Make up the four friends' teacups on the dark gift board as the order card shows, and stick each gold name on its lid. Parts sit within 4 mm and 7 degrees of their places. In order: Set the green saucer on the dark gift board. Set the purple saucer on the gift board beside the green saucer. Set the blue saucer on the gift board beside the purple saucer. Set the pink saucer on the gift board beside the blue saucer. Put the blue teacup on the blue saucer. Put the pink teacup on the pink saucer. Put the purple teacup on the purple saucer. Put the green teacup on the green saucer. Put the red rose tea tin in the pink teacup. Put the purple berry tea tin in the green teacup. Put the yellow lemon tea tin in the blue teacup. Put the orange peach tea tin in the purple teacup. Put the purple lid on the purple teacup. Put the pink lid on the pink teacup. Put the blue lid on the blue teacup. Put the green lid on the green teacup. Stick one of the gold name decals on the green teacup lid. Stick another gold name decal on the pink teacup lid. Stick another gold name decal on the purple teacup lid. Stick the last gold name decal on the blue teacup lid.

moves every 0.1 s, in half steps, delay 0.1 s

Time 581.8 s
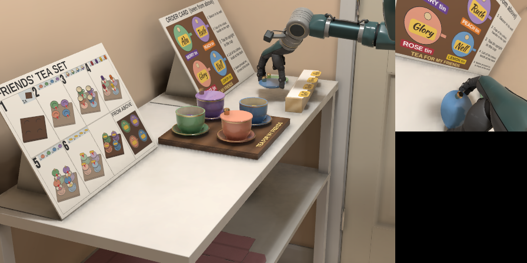C522 R551655726500600500445500584079t515501624i524594626m506595625r490542558l478541552e644613677

R475470394500502500500e491518481
R475470392
R475470392
R475470394
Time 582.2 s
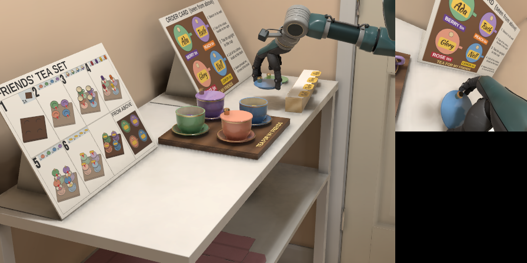C522 R546649705500600501446499584079t515501624i524594626m506595625r490542558l478541552e641617673

R475472392
R473474392
R476478397e454526475
R477480404498502499500e454524475
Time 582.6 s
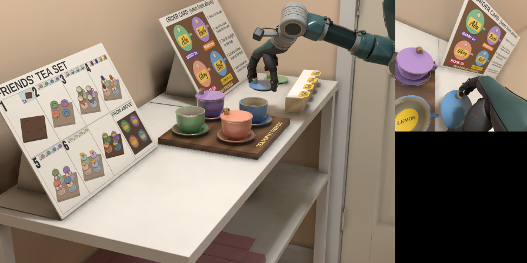C522 R541643684500600501446499584079t515501624i524594626m506595625r490542558l478541552e632623667

R484486424e462520478
R487488447
R495494470
hold
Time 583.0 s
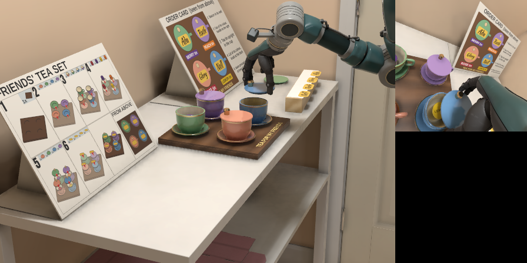C522 R537641670500600500447500585079t515501624i524594626m506595625r490542558l478541552e626626663

hold
hold
hold
R493508495
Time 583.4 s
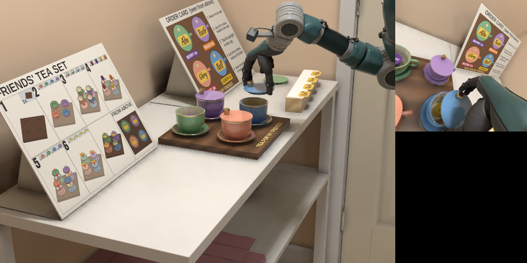C522 R537641670500600500447500584079t515501624i524594626m506595625r490542558l478541552e626626663

R487516490500498500500
R483526489
R485530489
R490530494
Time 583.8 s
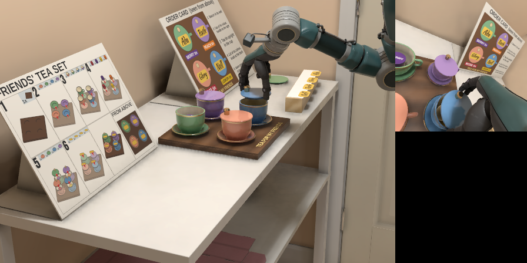C522 R534645668501600500446501584079t515501624i524594626m506595625r490542558l478541552e625627661

R495524496t500506500i500496500m500496500r500501500
R501512498t500502500i500499500m500499500r500501500
Rt500499500i500501500m500501500r500499500
R501496498t500499500i500502500m500502500r500499500
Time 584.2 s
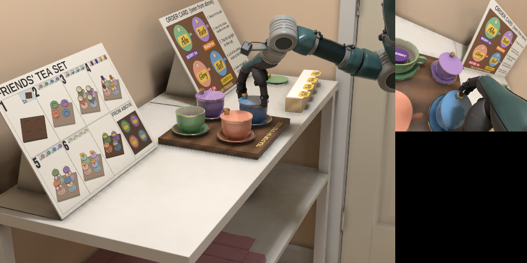C522 R534649668501600500446501584081t515499624i524595625m506595625r490542558l478541552e625628660

Rt500499500i500502500m500502500
R501496498t500498500i500503500m500503500
R502496496t500494500i500506500m500506500r500500501l500500501
Rt500493500i500504500r500498503
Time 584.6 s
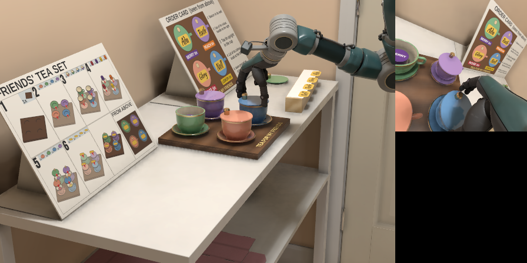C522 R534648668500600500446501584088t515496624i524599626m506599625r490541558l478541552e625628660

Ri500503500r500499506l501497503
Rl501498504
hold
Rr500500502l500500502
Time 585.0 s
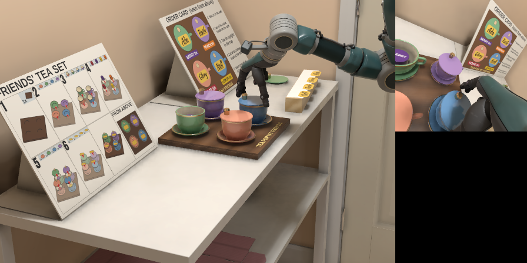C522 R534648668500600500446501584096t515491624i524603625m506602625r490540564l479539556e625628660

R501492498t500499500i499501500m500501500r500500502l500500502
R503482499r500500502
R504466506l500500502
R507454520502498501500
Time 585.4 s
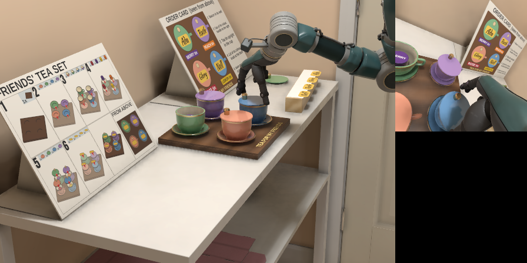C522 R534645668500600500446501584096t515490624i523602626m506603625r490540566l478539559e624627661

R512456544
R520474571e525476543
R527492591e544470546
R531504602500498500500
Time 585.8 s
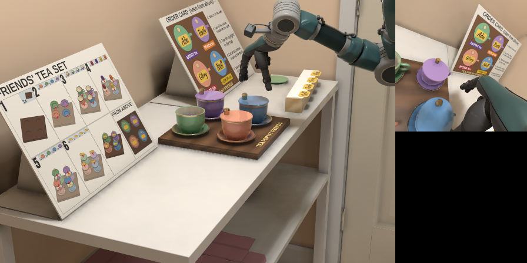C522 R537639681500600500445500584096t515490624i523602626m506603625r490540566l478539559e628623668

R530510605
R530514605
R530518605
R533520604500498500500
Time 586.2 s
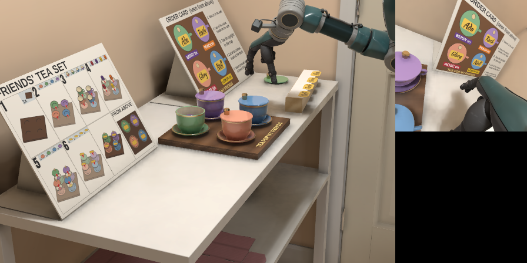C522 R543643703500600500444500583096t515490624i523602626m506603625r490540566l478539559e637618674

R532518606
R530518605e525470528
R531518604
R531518604502498501500
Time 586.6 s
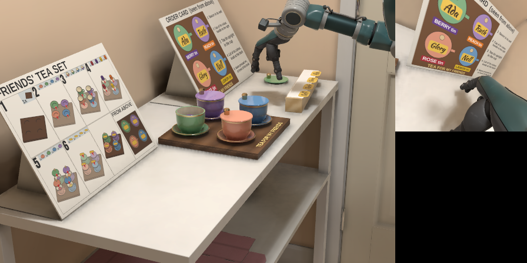C522 R549647725500600499443501582096t515490624i523602626m506603625r490540566l478539559e642612680

R531518604
R530518605
R530518605
R530518605502498501500
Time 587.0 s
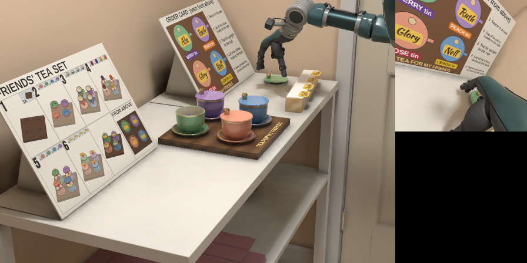C522 R555651746500600499443500582096t515490624i523602626m506603625r490540566l478539559e641607685

R529520603
R531518604
R529516598
R527516591
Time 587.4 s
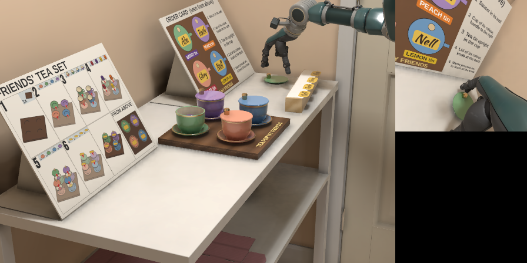C522 R561655768500600500442500581096t515490624i523602626m506603625r490540566l478539559e636602692

R522512572500498500500
R517506548
R510502524
R506500507
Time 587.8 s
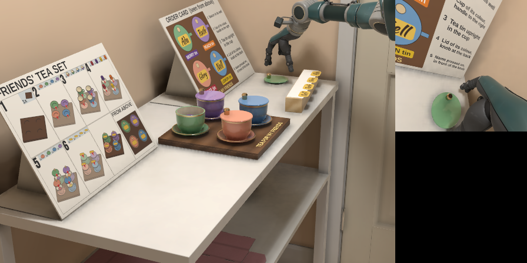C522 R564657779500600499441501581096t515490624i523602626m506603625r490540566l478539559e630598696

hold
hold
R498502495502498501500
R494510493502494501500
R491520490500488500500
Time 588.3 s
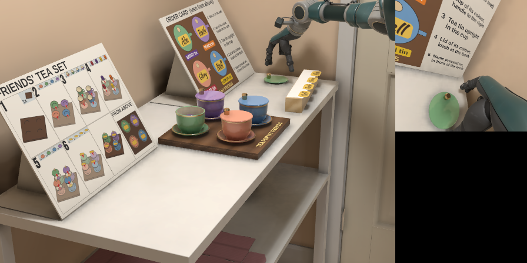C522 R564658780500600500440500580096t515490624i523602626m506603625r490540566l478539559e629599695

R489528489500482500500
R491534490500484500500
R493534491500488500500
R499526493
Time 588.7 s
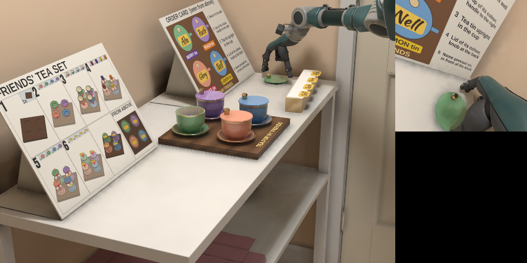C522 R562664778500600500432500574096t515490624i523602626m506603625r490540566l478539559e626600695

R500520496
hold
R502502496
hold
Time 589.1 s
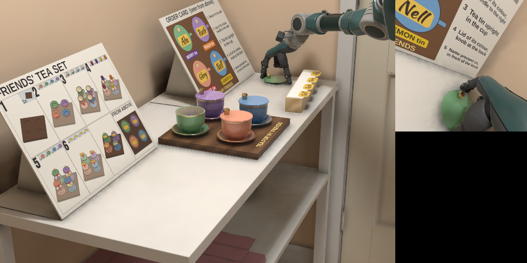C522 R561668778500600500431500573096t515490624i523602626m506603625r490540566l478539559e624601695

Rt500507501i500497500m500494500
Rt500513501i500491500m500488500
Rt500512500i501492499m500488500
Rt500510499i501494498m500488500
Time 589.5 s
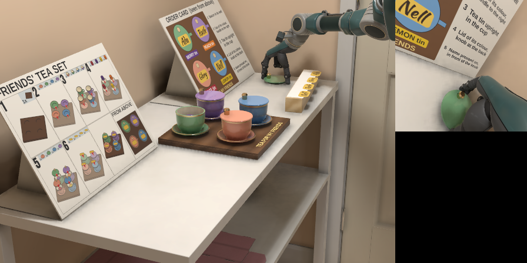C522 R561668778500600500431500573079t515500624i524594626m506594625r490540566l478539559e624601695

Rt500501500i500506499m500499500
Rt500505501i499504501m500498500r500500498l501501498
Rt500506501i499502501r500500497
Rt500509501i500495501m500494500r500500497l501500497
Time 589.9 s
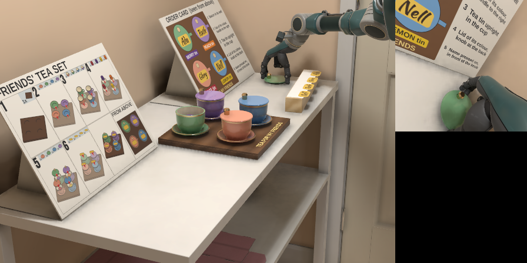C522 R561668778500600500431500573081t516500624i523598626m506595625r490540564l479540558e624601695

Rr500500497l500500498
Rr500500497l500500498
Ri500499500r500500497l500500498
Rr500500497l500501498
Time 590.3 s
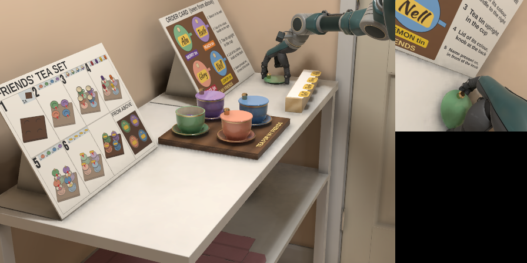C522 R561668778500600500431500573079t516501625i524595626m506594625r490540561l479540555e624601695

hold
R502496496
Rr500501499l500501498
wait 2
R500482494t499508501r500501499
R497470486
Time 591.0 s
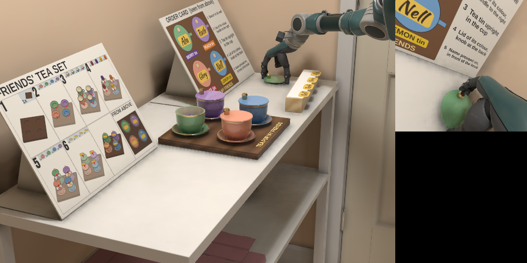C522 R561668778500600500431500573079t516501625i524595626m506594625r490541558l478541552e625601695

R483458463
R468458435
R455460410
R449466399
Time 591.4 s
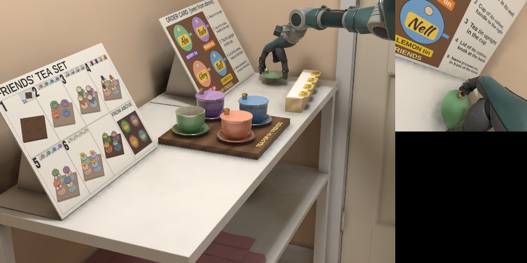C522 R557660770500600500431500573079t515501625i524595626m506594625r490542558l478541552e632602693

R447472394
R447472394
R444472395500500500500
R444472395
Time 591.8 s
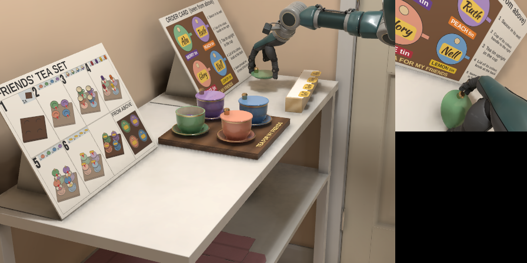C522 R546655749500600500431500573079t515501625i524595626m506594625r490542558l478541552e634607688

R444474395
R447472394
R447472394500502500500
R446472395
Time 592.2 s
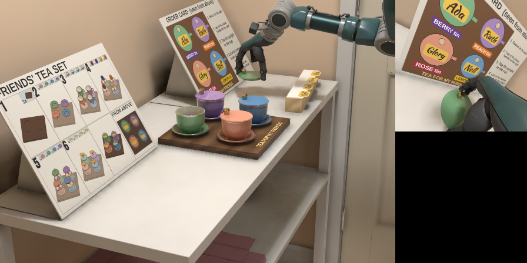C522 R535649728500600500431500573079t515501625i524595626m506594625r490542558l478541552e629612683

R446474395
R446474395
R447472394
R445472393
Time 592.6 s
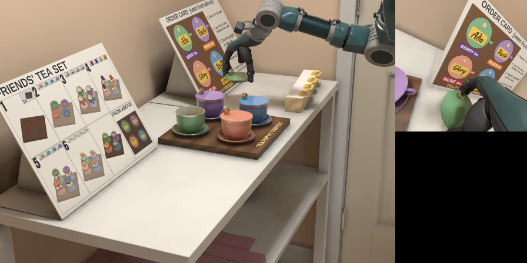C522 R522643704500600501432500573079t515501625i524595626m506594625r490542558l478541552e619618678

R445476393e435518473
R445482393
R447488394
R445494393497500501500
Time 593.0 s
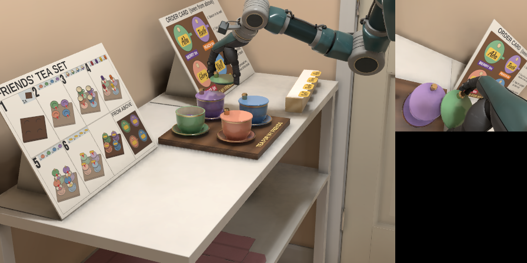C522 R512640686500600501432500573079t515501625i524595626m506594625r490542558l478541552e606622671

R445498393
R445502393
R449504399500502500500
R453506409
